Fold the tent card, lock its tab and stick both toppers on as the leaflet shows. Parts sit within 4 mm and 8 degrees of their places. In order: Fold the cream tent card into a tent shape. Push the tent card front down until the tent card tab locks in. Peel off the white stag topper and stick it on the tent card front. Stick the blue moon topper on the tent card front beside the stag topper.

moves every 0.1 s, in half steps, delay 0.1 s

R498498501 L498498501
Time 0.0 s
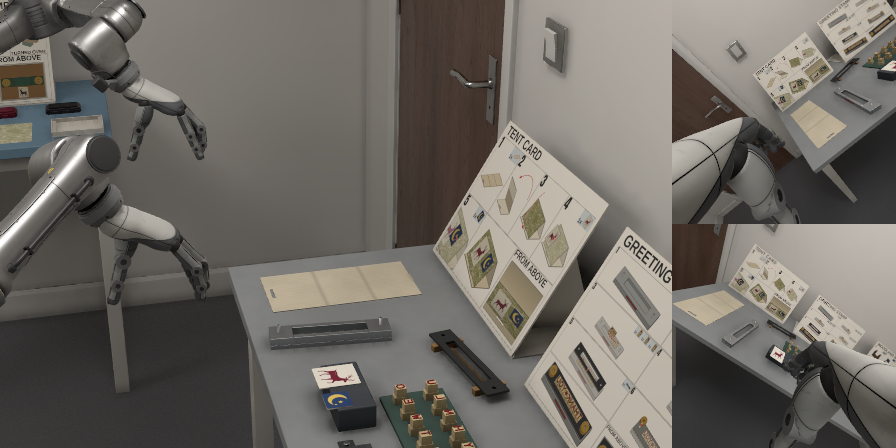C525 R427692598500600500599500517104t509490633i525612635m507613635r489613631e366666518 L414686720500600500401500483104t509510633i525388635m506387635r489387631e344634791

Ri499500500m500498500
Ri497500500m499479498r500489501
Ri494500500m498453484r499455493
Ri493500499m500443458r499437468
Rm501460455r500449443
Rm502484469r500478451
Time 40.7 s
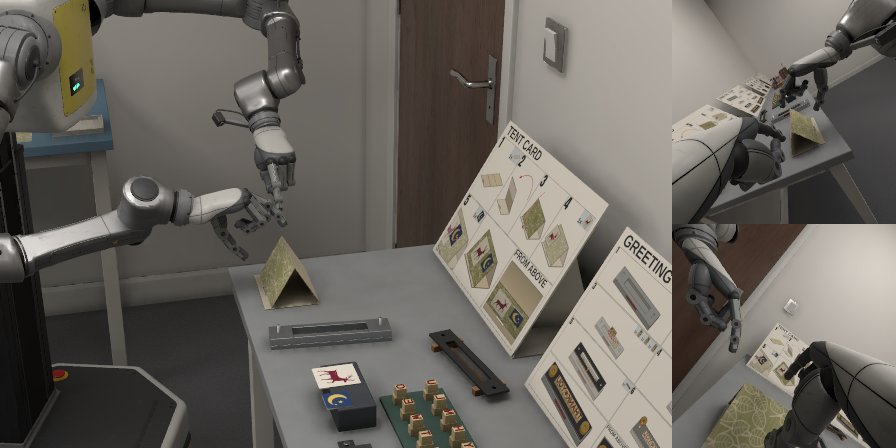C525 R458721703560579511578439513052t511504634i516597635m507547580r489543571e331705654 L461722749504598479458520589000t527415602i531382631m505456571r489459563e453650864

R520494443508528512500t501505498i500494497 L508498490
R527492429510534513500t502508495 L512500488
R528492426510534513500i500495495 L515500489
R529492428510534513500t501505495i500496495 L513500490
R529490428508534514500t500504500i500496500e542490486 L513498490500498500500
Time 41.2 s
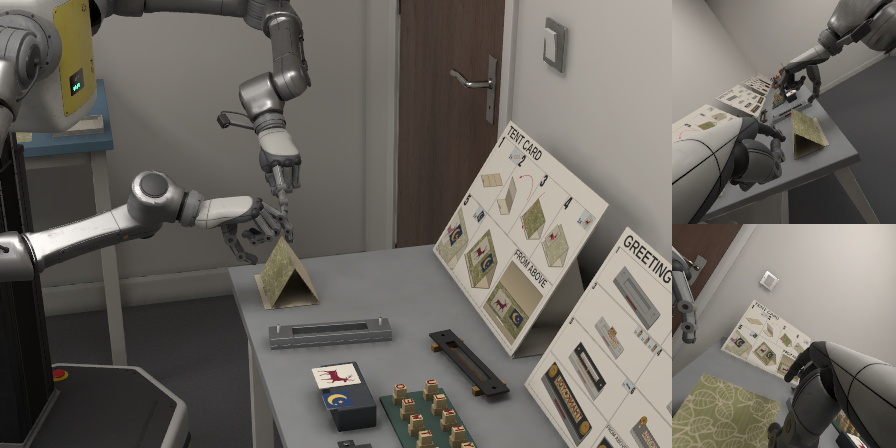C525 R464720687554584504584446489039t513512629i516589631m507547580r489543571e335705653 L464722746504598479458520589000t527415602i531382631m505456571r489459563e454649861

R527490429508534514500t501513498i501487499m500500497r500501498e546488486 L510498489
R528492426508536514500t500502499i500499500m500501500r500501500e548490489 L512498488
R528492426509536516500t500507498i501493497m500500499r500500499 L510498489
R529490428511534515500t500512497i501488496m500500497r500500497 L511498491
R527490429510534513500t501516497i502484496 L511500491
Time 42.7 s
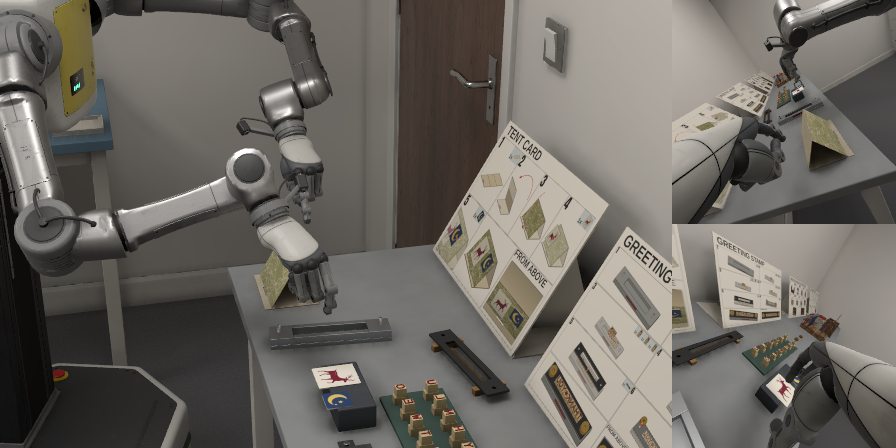C525 R485716629516599497549489413035t514515626i516587627m507547580r489544571e376694650 L475723736504598480457520588000t527415602i531382631m505456571r489459563e456646849

R529494428508534514500e583458513 L513498490
R525502434508534514500 L510498489
R520516447508530512500 L510498489
R513536466503518507500 L510498489500498500500
R506552480 L511498491
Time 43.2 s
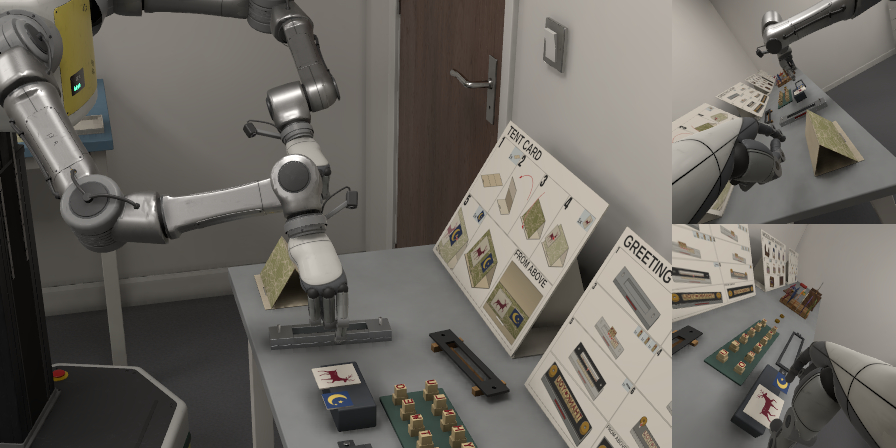C525 R491718612505600504524503403035t513515626i516587627m507547580r489544571e395685653 L479723733504598480457520588000t527415602i531382631m505456571r489459563e456645845

R501564493 L508498490
R497562499 L508498490
R497540503 L506498493
hold
hold
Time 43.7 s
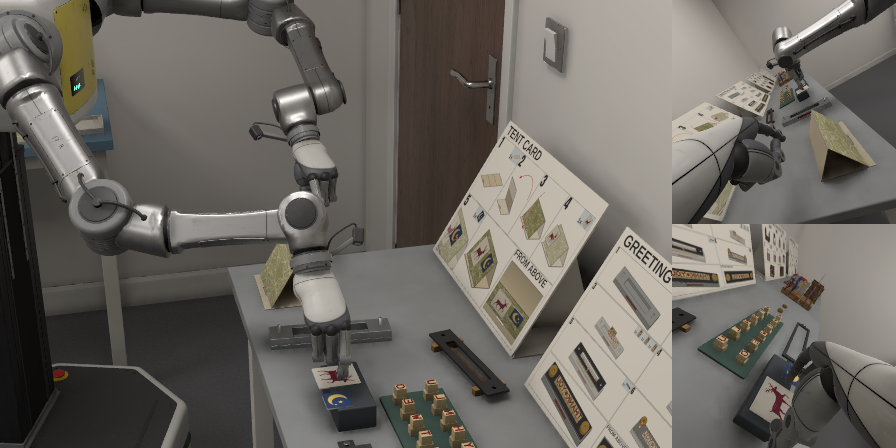C525 R492732611504600503522502403035t513515626i516587627m507547580r489544571e397688657 L482723730504598480456519588000t527415602i531382631m505456571r489459563e456646842

hold
R498496501
hold
L493498503
hold
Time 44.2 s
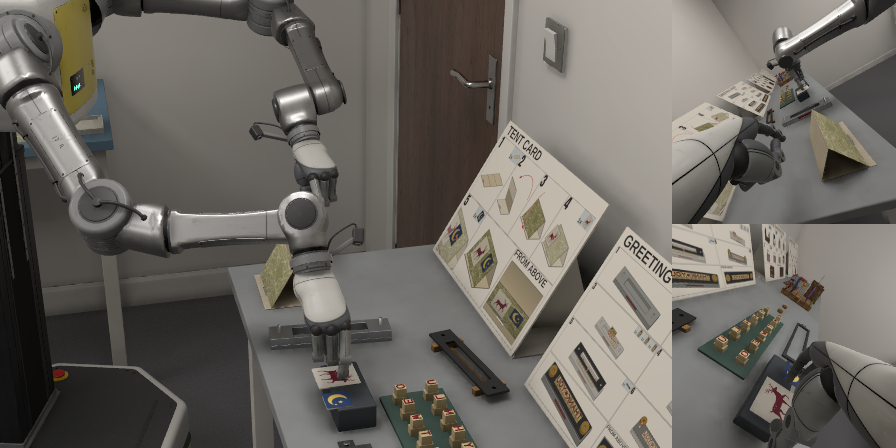C525 R492732610504600503523502403035t513515626i516587627m507547580r489544571e397689657 L482723730504598480456520588000t527415602i531382631m505456571r489459563e456646842

hold
hold
hold
R497504503
R498508505499502498500
R498512505
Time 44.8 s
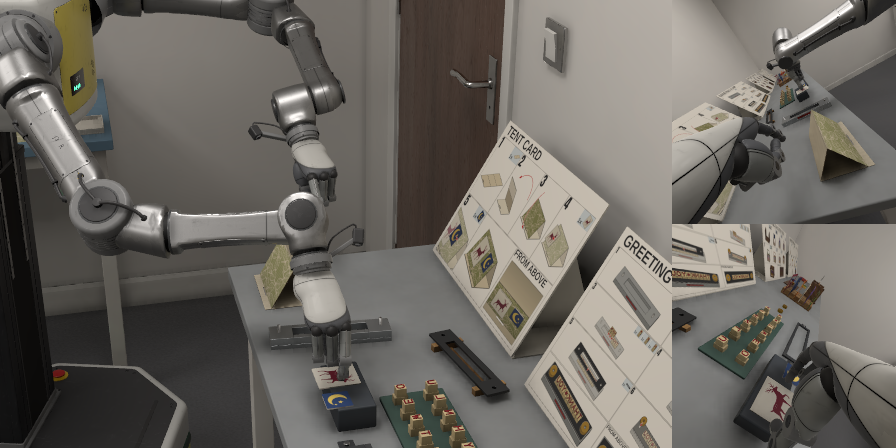C525 R492733611504600503522502403035t513515626i516587627m507547580r489544571e397689657 L482723730504598480456520588000t527415602i531382631m505456571r489459563e456646842

R497510503
R497510503
R499508503
R499504503
hold
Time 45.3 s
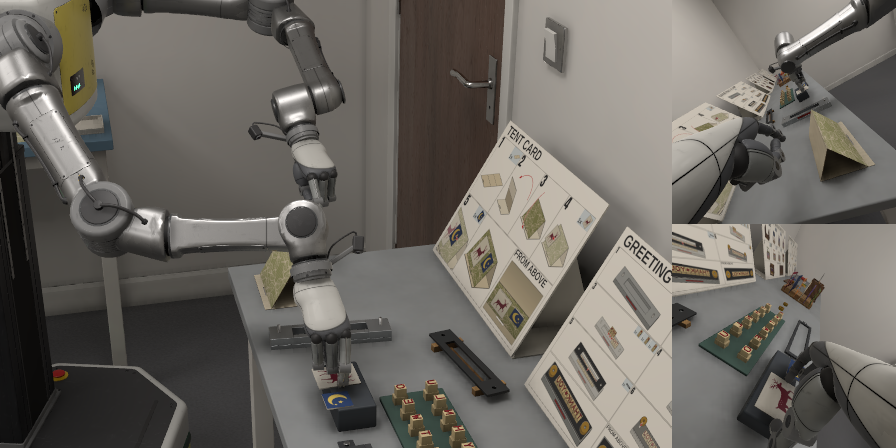C525 R492736611505600503522501402035t513515626i516586627m507547580r489544571e397690658 L481723730504598480456520588000t527415602i531382631m505456571r489459563e456646842

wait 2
R496502502i501500501
R496504502t501502498i501498499
R497506503t501505496i500495497
R499508503
Ri500495498
hold
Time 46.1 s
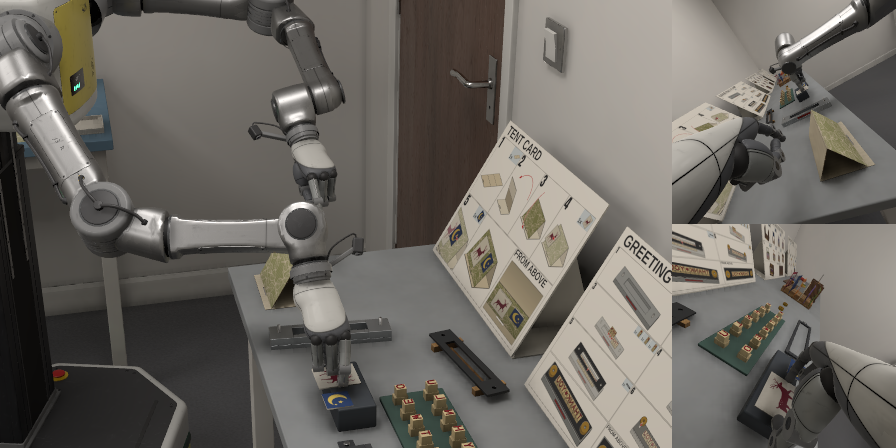C525 R492736611505600502522501402030t515519623i516585624m507547580r489544571e397690658 L481723730504598480456520588000t527415602i531382631m505456571r489459563e456646842

Rt499499503
Rt499502503i501493500m500500497r500500497
Rt500503501i501492499
Rt500503500i501492498m500500496r500500497
Rt500504499i501491497m500500497r500500497
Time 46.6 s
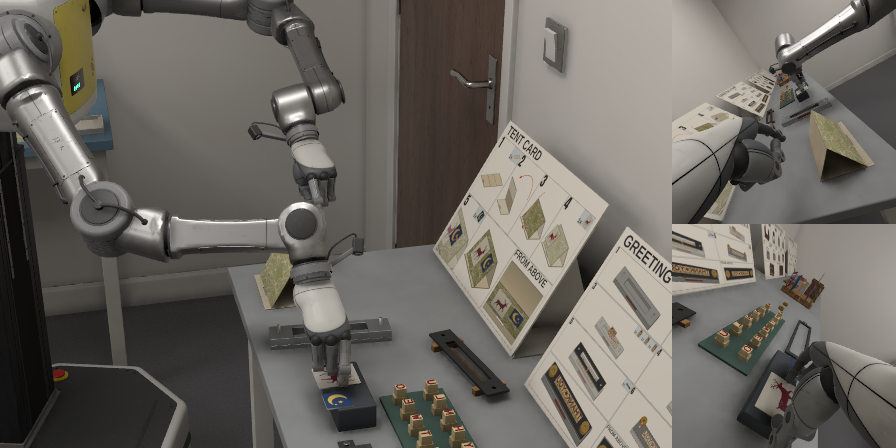C525 R492736611505600502522501402030t514520624i516584625m507547578r489544569e397690658 L481723730504598480456520588000t527415602i531382631m505456571r489459563e456646842

Rt500508499i502487497m500500497r500500497
Rt500509499i502486497m500500497r500500497
R498498505t500509499m500500497r500501497
R498492505t500509499m500500497r500501497
R498486505t500509498i502486496m500500497r500501497
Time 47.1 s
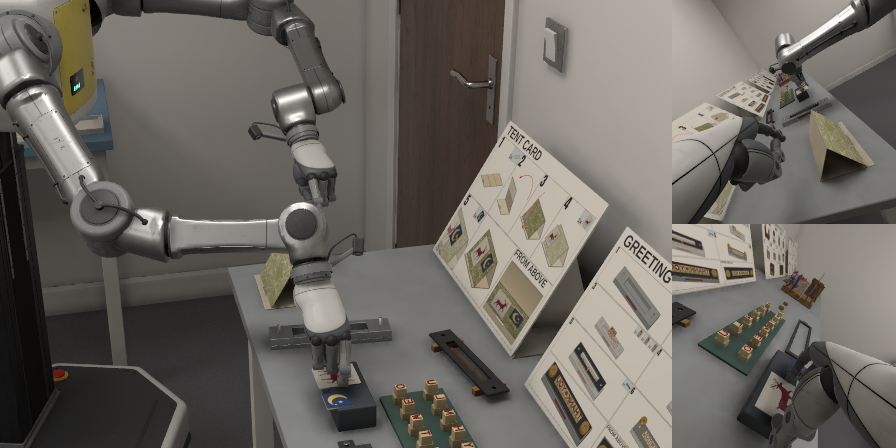C525 R492736611505600503522502402029t514520624i516584624m507547572r489544564e397690658 L481723730504598480456520588000t527415602i531382631m505456571r489459563e456646842

R497478503t501511498m500500497
R496472502t501512498m500501497r500501498
R496470502t501512498i502489497
R498470501t501512497m500501499r500501499e507484492
R498470501t501512497i501489497
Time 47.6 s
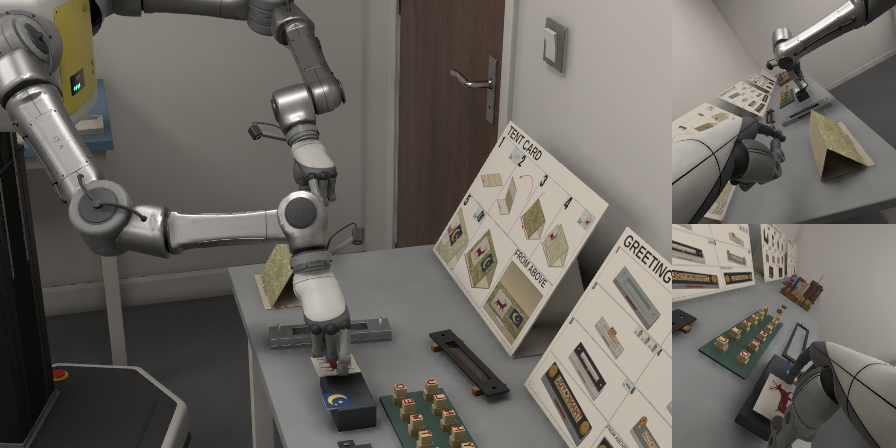C525 R492731611505600503522502402031t514518625i517582624m507548568r489546560e397689657 L481723730504598480456520588000t527415602i531382631m505456571r489459563e456646842

R498478501t501512498
hold
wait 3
R497496503
R495496504
R495496504
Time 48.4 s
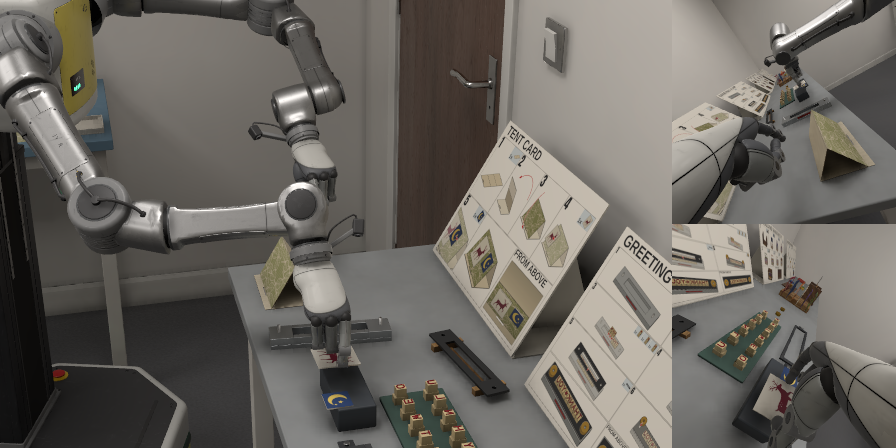C525 R492728611505600503522502402031t514518625i516582624m507548568r489546560e397687656 L481723730504598480456520588000t527415602i531382631m505456571r489459563e456646842

hold
hold
R478484538503500488500 L496502502
R457472576506500475500 L496506502497498499500
R443466593508500468500 L494510501
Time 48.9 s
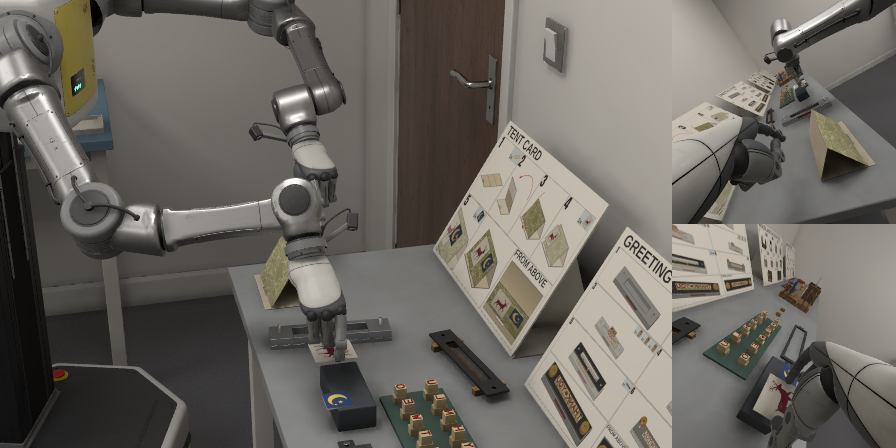C525 R490726616510599504522501402031t514518625i516582624m507548568r489546560e394689655 L482724730504598480456520588000t527415602i531382631m505456571r489459563e456646842

R443464593508502468500 L494512501
R446466594508502468500e426552511 L497516499
R448468594508502468500 L497518499
R448474594510500469500 L497516499
R447478596510500469500 L496514500
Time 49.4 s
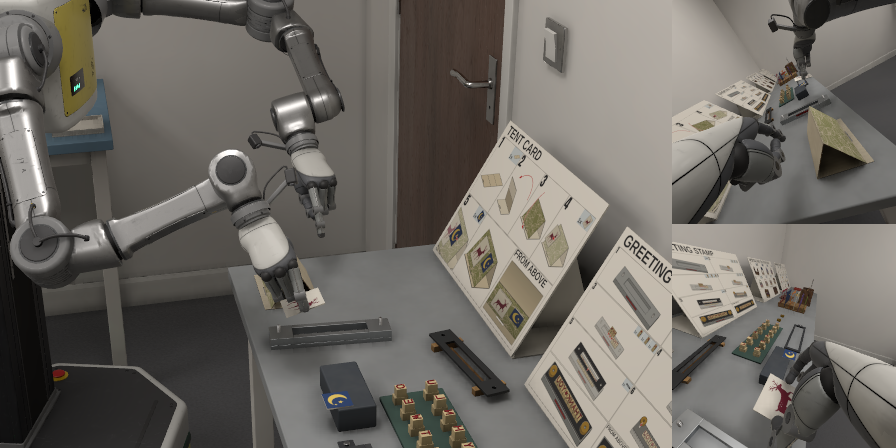C525 R477718640539592509521501402031t514518625i516582624m507548568r489546560e372704656 L481728730504598479456521587000t527415602i531382631m505456571r489459563e456649841

R445484597508500468500e434554543 L496514500
R444490600507500466500e430554549 L496516500
R446498599509500467500e428554559 L497516499
R446504599509500467500e426554570 L496516500
R446508599509500467500e419550578 L496514502
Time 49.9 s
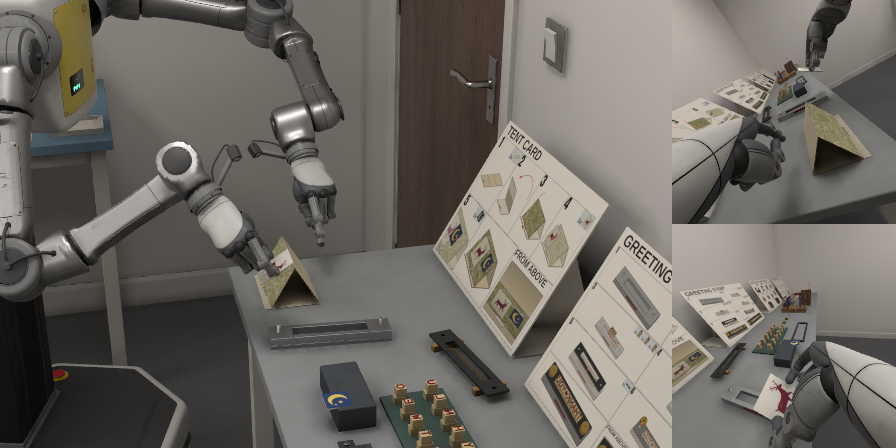C525 R465715664563576514520502402031t514518625i516582624m507548568r489546560e354718668 L481732729504598479456521587000t527415602i531382631m505456571r489459563e456652840

R446514599507500466500e414546587 L496514502
R448518598507500466500e408540594 L497514499
R448524598509500467500e405532602 L497516499
R448524598509500467500e402520608 L497514499
R453528596508500468500e405510611 L496514500
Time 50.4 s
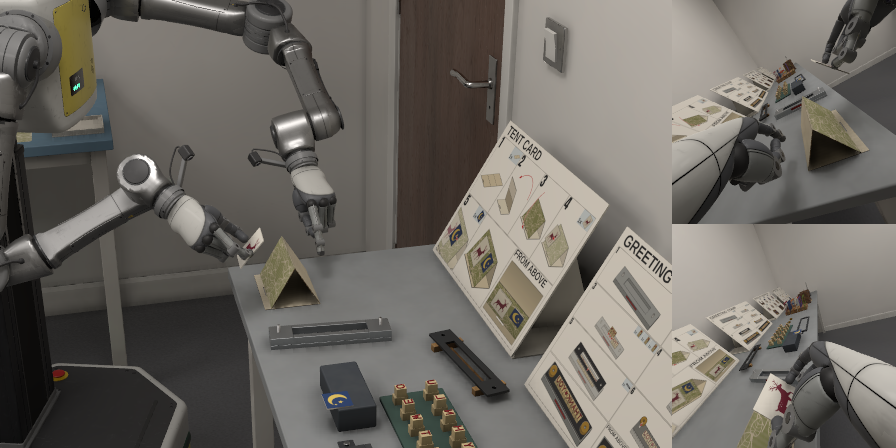C525 R452718688582554518519502402031t514518625i516582624m507548568r489546560e331729691 L481736728504598479456521587000t527415602i531382631m505456571r489459563e455655838

R475536581506500473500e433504594 L496514500
R500546559504498480500e471502548 L497516499
R525552535502498490500e506502504 L499516498
R532550518e525506491 L499516498
R523530507e522504495
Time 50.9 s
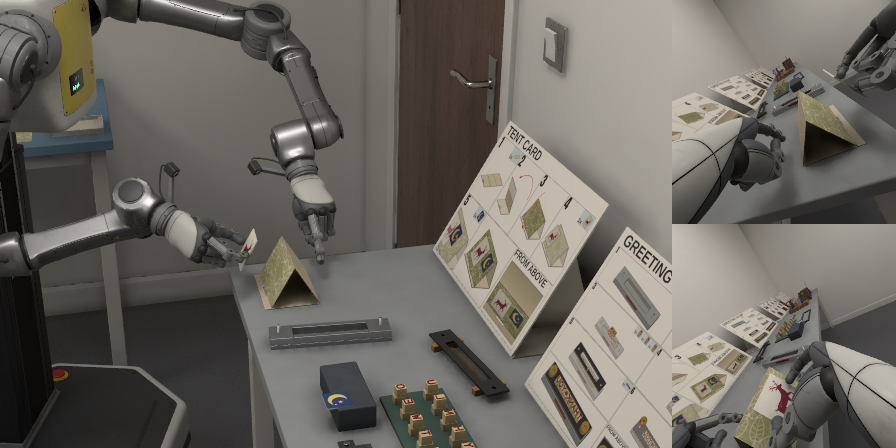C525 R452728704590540519519502402031t514518625i516582624m507548568r489546560e318731708 L481741728504598479455521587000t527415602i531382631m505456571r489459563e454658837

hold
Rt503513497i501490498 L495496502
hold
hold
hold
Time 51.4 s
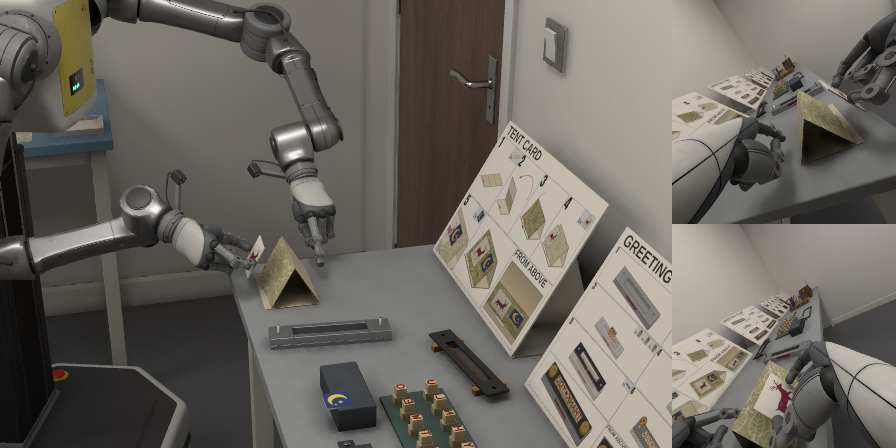C525 R453731704590540519520502402031t514519624i516583624m507548568r489546560e320732708 L481741728504598479455521587000t527415602i531382631m505456571r489459563e454659836

hold
hold
R500498500
hold
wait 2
R502502504 L487510501502500499500
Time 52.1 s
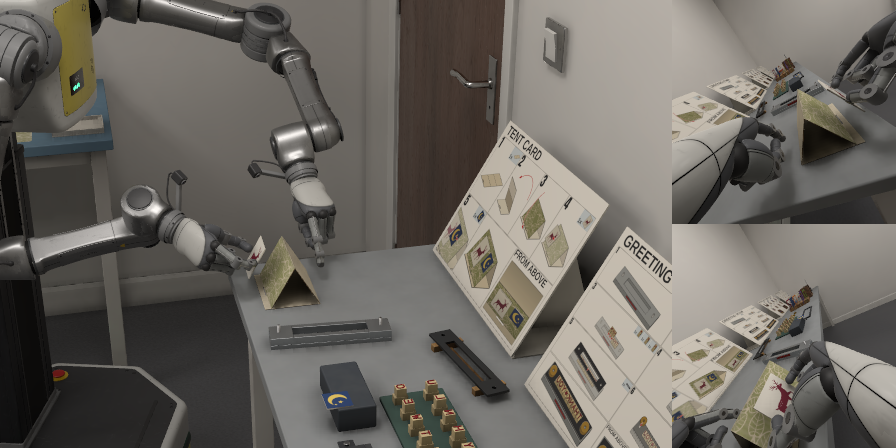C525 R454731704590540519520502402031t514519624i516583624m507548568r489546560e320732707 L481742728504598479456521587000t527415602i531382631m505456571r489459563e454659836

R507504506 L478522501
R511506506499500498500 L476526500
R511504506 L482522499
R511504506 L487518499
R511504506 L492516501e500498489
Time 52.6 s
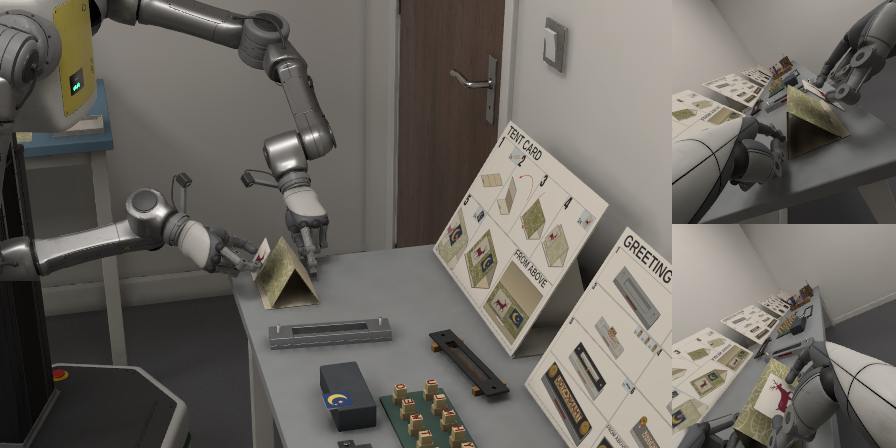C525 R456733705590539519520502402031t514519624i516583624m507548568r489546560e322732709 L477747727504598480456520587000t527415602i531382631m505456571r489459563e453663836

R511506506 L496512502
R509506505 L498510501
R506502504 L496508502e501494488
Le501490488
hold
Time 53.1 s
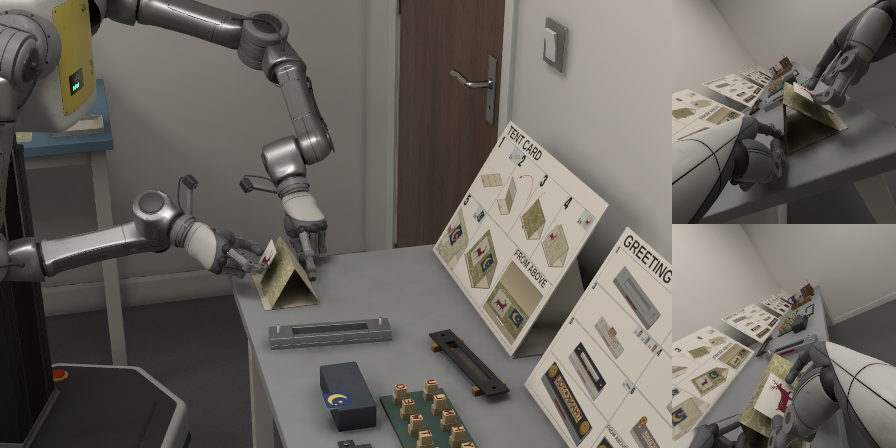C525 R459734706590539519520502402031t514519624i516583624m507548568r489546560e325733710 L477749727505598478456521587000t527415602i532380631m505456571r489459563e453663835

hold
Li499502500
hold
R500502500497496499500t503515497i502486496 Li499503501
R504508498497492497500t503516497i502485496
R505510498499492498500
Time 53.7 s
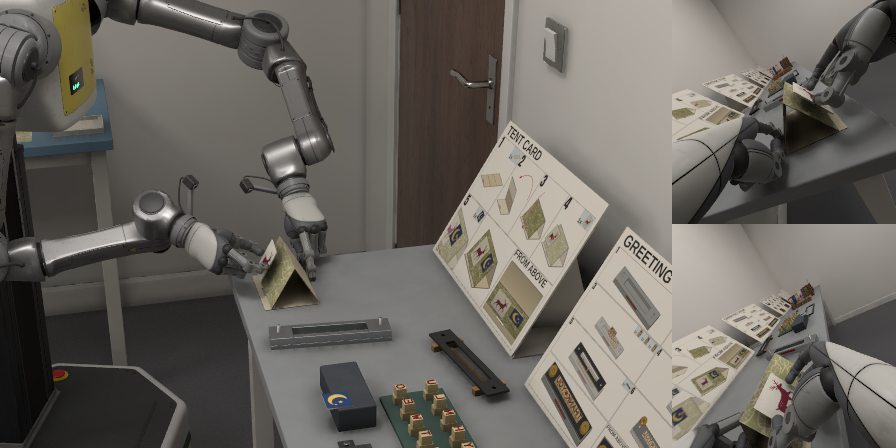C525 R459734706590539520521501402031t514519624i516583624m507548568r489546560e325733709 L477749727505598478456522587000t527415602i531380630m505456571r489459563e453663834

R509508500e509502487 Li499504502
R513506505e517504494
R516506506
R515504504
R511502504
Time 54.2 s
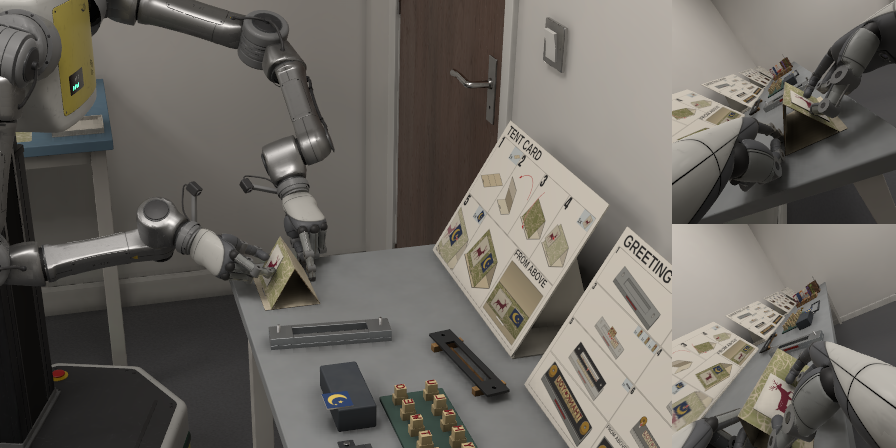C525 R462737706590538523524501403030t514519624i516583624m507548568r489546560e327733707 L477749727505597478456522587000t527415602i531380631m505456571r489459563e453663834

R508502503 Li500505502
hold
R505504502
hold
Li501506502
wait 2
R503502501 L499498503i501506502
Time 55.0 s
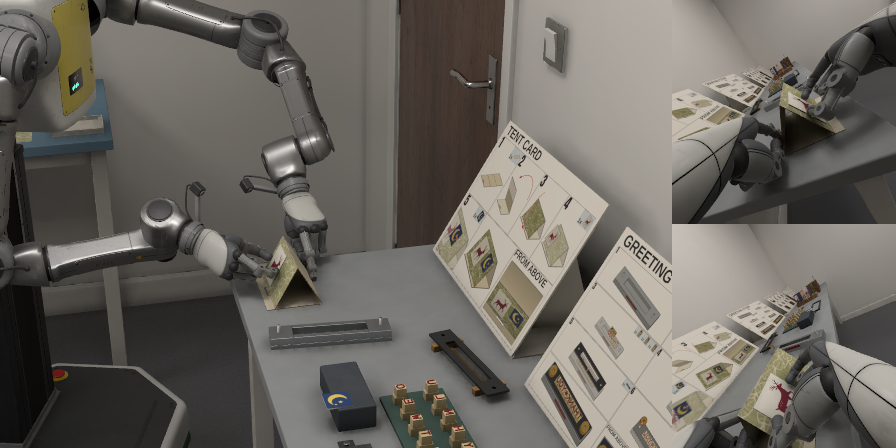C525 R463737706590538523524501403031t514519624i516583624m507548568r489546560e328733707 L477749727505598478455522587000t527415602i530380631m505456571r489459563e453663834

R498500501 L500490504
R494498501 L502482504i501506502
R487498499 L503478503
R479498498499500498500 L505476502i501500500
R479498496 L504480505i500496499
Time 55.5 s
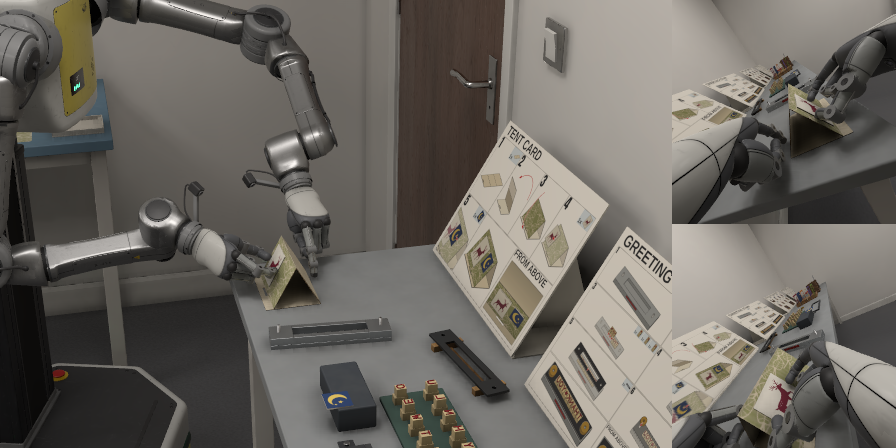C525 R462737706590538523524501403030t514519624i516583624m507548568r489546560e327733707 L478746728504598480455520587000t527415602i531386633m505456571r489459563e454660834

R486498498 L502486504
R494498501 Li499497499
hold
hold
Rt502508498i501492498 L499490503
R496498502t500500499i500499500 L499484503
